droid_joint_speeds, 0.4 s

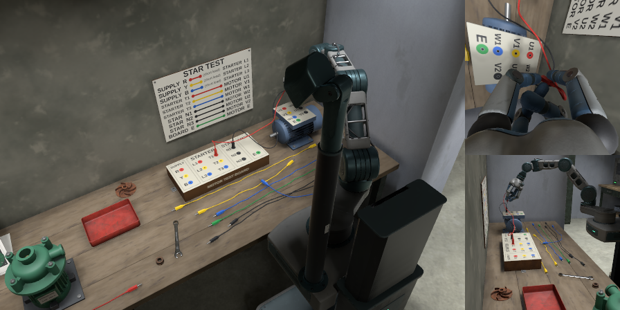R joints 66 -40 36 67 -27 47 29, 693 -302 1019, 52 9 -85, 75 -52 40, 0, tips 0 -17 157, 24 0 161, 0 -23 98, 3 0 143. Torso joints 567. Base. Camera -532 624 2006, 67 -32 -67, -49 -87 -7

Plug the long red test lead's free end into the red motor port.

[0.26, -0.30, 0.04, 0.37, 0.10, -0.48, 0.30, 1.00, 0.000, 0.000, 0.000, 0.000, 0.000, 0.000, 0.000, 0.000, 0.000, 0.000, 0.000, 0.000, 0.001, 0.000, 0.000, 0.000]
